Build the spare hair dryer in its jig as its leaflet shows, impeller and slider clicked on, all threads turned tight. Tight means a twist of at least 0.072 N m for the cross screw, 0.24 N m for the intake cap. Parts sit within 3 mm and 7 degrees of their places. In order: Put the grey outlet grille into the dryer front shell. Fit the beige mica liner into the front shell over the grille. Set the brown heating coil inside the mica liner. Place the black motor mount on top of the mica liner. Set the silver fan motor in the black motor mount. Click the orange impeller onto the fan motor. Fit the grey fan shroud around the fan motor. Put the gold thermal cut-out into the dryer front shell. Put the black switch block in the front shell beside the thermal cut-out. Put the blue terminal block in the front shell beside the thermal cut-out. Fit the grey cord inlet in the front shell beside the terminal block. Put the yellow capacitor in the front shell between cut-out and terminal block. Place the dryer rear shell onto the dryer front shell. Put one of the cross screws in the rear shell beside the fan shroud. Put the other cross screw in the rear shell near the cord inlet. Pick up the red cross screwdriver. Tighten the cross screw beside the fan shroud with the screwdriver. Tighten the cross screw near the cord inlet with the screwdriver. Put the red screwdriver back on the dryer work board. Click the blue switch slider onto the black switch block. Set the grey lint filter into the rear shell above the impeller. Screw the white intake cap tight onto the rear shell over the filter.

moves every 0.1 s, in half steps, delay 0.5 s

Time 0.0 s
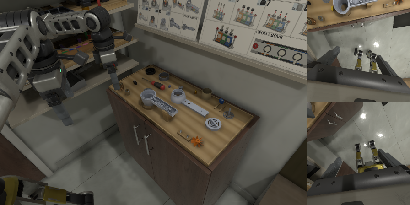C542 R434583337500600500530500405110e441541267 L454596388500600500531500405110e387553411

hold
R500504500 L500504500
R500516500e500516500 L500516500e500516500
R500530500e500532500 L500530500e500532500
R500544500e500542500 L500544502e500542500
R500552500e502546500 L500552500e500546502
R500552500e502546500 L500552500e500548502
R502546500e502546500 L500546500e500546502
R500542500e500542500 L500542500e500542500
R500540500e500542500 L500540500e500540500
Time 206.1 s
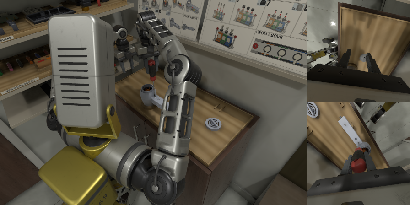C542 R489610420500600500414500449033e515573355 L452636470500600500579500562045e393587429

R498500500500386500500
R500500500500388500500
R500500500500388500500
R500500500500386500500
R500500500500394500500
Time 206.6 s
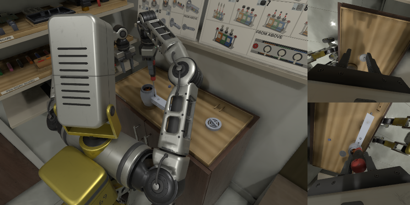C542 R489610420499600499501499400033e516576357 L452636470500600500579500562045e393586429

R500506500500434500500
R498512500500476500500
hold
R500510500
hold
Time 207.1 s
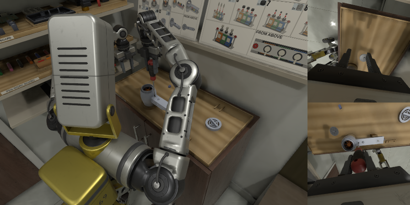C542 R489610420500600499586499449033e517579359 L452636470500600500579500562045e393586429

hold
R500510500498548500500e500494496
R500510500498596500500e498490494
R500510500498616500500e498490494
R500508500498616500500e498492494
R498508500498618500500e498492494
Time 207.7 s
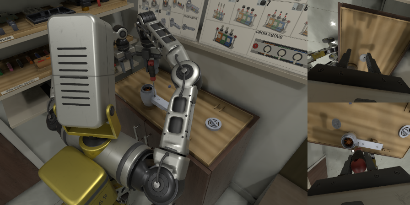C542 R489611420500600500591500458033e518580359 L452636470500600500579500562045e393586429

R498508500498618500500e496492494
R500508500498618500500e498490492
R500508502500618500500e498488492
R500508502500618500500e496488492
R500508502500618500500e494488492
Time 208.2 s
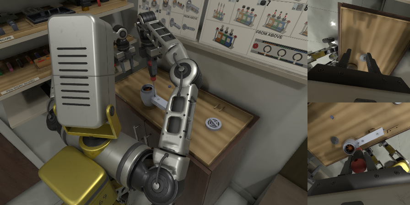C542 R489611420500600500528500404033e517577357 L452636470500600500579500562045e393586429

R500508502500618500500e492488492
R498508502500618500500e490488492
R498508502500618500500e490486492
R500508502500618500500e488484492
R500508502498618500500
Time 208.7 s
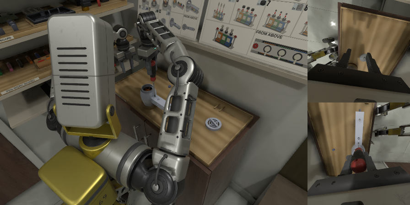C542 R489611420499600500429500430033e515573355 L452636470500600500579500562045e393586429

R500508502498618498500
R500508500500618498500
R500508500500618498500
R500508500498618500500
R500508502498620500500
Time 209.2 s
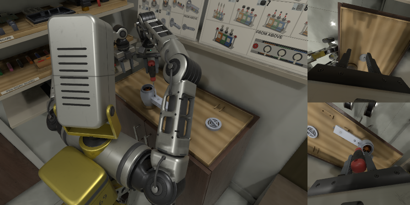C542 R489611420499600501404499529033e512570353 L452636470500600500579500562045e393587429

R500508500498620498500
R500508500498608498500
R500502500
R500496500498500500500
R500496500500444500500
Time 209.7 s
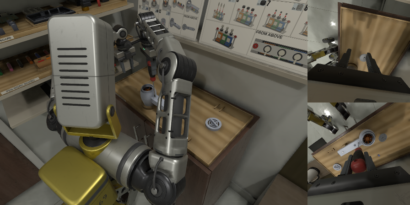C542 R489611420500600501479499598033e508567351 L452636470500600500579500562045e393587429

R500496498500406500500
R502498498500390500500
R502500500500388500500
R500500500500388502500
R500500500500388500500e512508506
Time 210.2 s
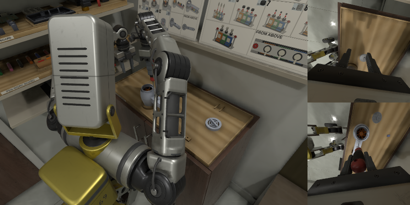C542 R489610420501600500527500596033e506567351 L452636470500600500579500562045e393587429

R500500502500388500500
R500500500500386500500
R500500500500386502500
R500500500500388502500
R500500500500388500500
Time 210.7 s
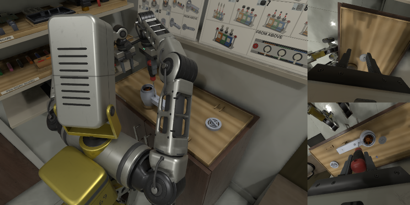C542 R489610420500600500432500574033e511569353 L452636470500600500579500562045e393587429

R500500500502386500500
R500500500502386500500e506508504
R500500500500388500500
R500500500500388500500
R500500500500386502500
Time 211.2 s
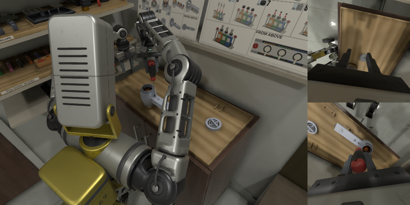C542 R489610420499600500402499479033e515573355 L452636470500600500579500562045e393587429

R500500500500386500500 L500500500
R500500500500388500500
R498500500500388500500
R500500500500388500500e500504504
R500500500500386500500
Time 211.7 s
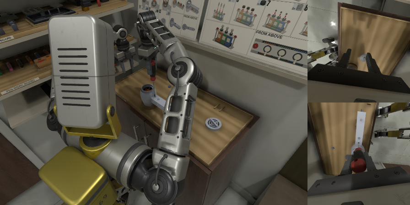C542 R489610420499600500470500405033e517576357 L452636470500600500579500562045e393587429

R500500498500394500500
R500506500500434500500
R500512500500476500500
R498510500498496500500
R500510500498500500500
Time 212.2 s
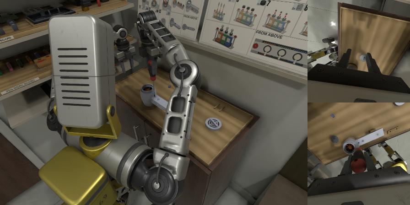C542 R489610420500600499567500426033e517579358 L452636470500600500579500562045e393586429

hold
hold
R500510500498548500500
R500510500498596500500
R500510500498616500500
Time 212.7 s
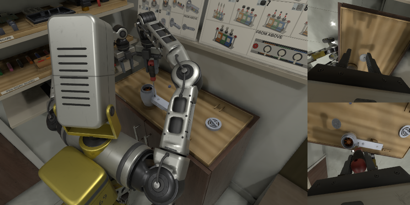C542 R489611420500600500591500458033e518580359 L452636470500600500579500562045e393587429

R500510500498618500500
R498508500498618500500
R498508500498618500500e496486492
R500508500498618500500e496484490
R500508500498618502500e496488492
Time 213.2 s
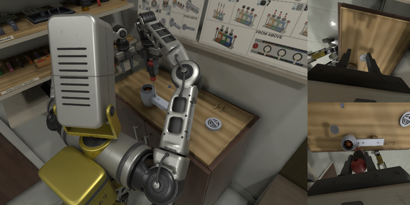C542 R489611420500600500565500424033e518579358 L452636470500600500579500562045e393587429

R500508502498618500500
R498508502498618500500
R498508500500618500500
R500508500500618500500
R500508502500618500500
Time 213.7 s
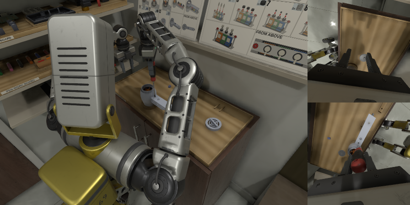C542 R489611420500600500464500407033e517575356 L452636470500600500579500562045e393587429

R500508502498618500500e486484492
R500508502498618500500
R498508500500620498500
R498508500500620498500
R500508502498618500500
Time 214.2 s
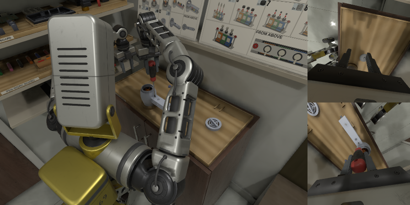C542 R489611420499600501401500486033e515572354 L452636470500600500579500562045e393587429

R502508502498618500500
R500508500498618500500
R500508500498618498500
R500508500498608498500
R500502500
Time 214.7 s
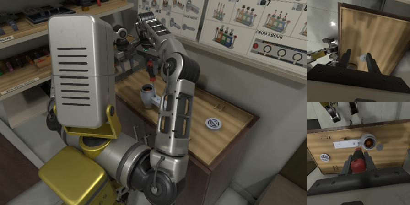C542 R489611420500600501441499581033e511568352 L452636470500600500579500562045e393586429

R500496500498500500500
R500496500500444500500
R500496498500406500500
R502498498500390500500
R500500500500388500500
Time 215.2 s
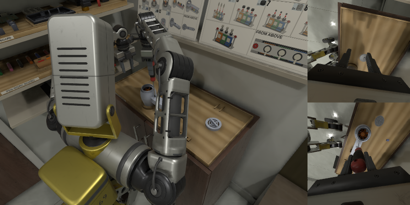C542 R489611420501600500535499594033e507566351 L452636470500600500579500562045e393586429

R500500500500388500500
R500500500500388500500e510510504
R500500500500388502500
R500500500500386500500
R500500500500386500500
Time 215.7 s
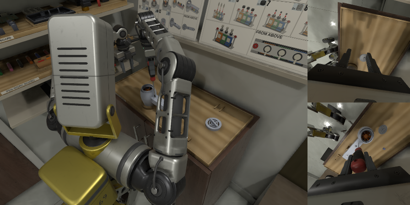C542 R489610420501600500468500595033e511568352 L452636470500600500579500562045e393586429

R500500500500388502500
R500500500500388502500
R500500500500388500500e506508506
R500500500500386500500
R500500500500386500500
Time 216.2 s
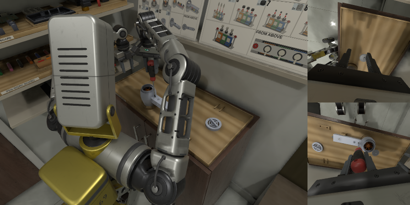C542 R489610420500600501402500520033e514572354 L452636470500600500579500562045e393587429

R500500500500388500500
R500500500500388502500
R500500500500386502500
R500500500500386500500
R500500500500388500500
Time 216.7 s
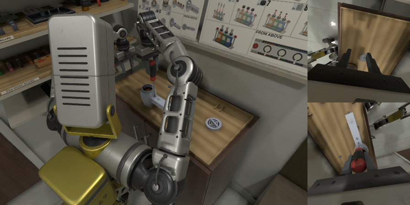C542 R489610420499600500434499425033e516575356 L452636470500600500579500562045e393586429

R500500500500388500500e500506504
R500500500500386500500
R500500500500394500500
R498506500500434500500
R500512500500476500500
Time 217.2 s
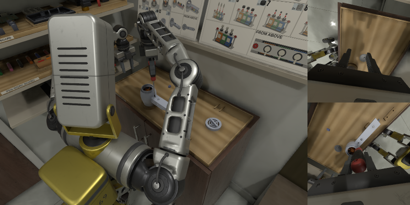C542 R489610420500600499532499405033e517579358 L452636470500600500579500562045e393586429

hold
R500510500
hold
hold
R500510500498548500500
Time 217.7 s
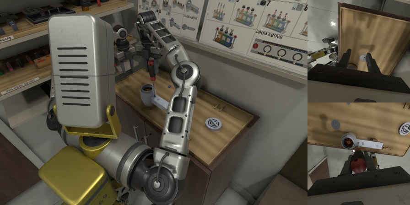C542 R489611420500600500591499458033e518580359 L452636470500600500579500562045e393586429

R500510500498598500500
R500510500498618500500
R500510500498620500500e498488492
R500508500498622500500e496486492
R498508500498622500500e496488490
R498508500498620500500
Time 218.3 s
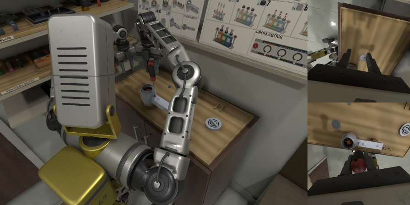C542 R489611420500600500579500439033e518580359 L452636470500600500579500562045e393586429

R498508500498620500500
R500508500498622500500
R500508500500622500500
R500508500500620500500
R500508502498620500500
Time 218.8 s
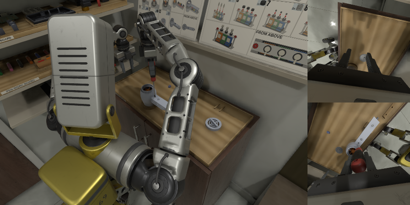C542 R489611420500600500482500402033e517576356 L452636470500600500579500562045e393587429

R500508502498622500500e486484492
R498508502500622500500e486482490
R498508500500620498500e486484490
R500508502498620500500e486488492
R500508502498622500500
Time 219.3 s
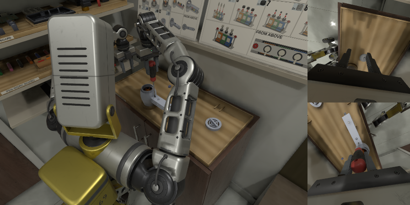C542 R489611420500600501404500471033e515573355 L452636470500600500579500562045e393587429

R500508500498614500500
R500508500500574498500
hold
R500508500498510500500
R500500500500498500500
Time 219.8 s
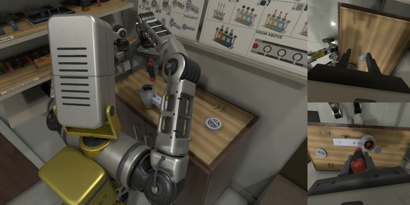C542 R489611420500600501430499571033e511569353 L452636470500600500579500562045e393586429

hold
hold
hold
hold
R500504502498536500500
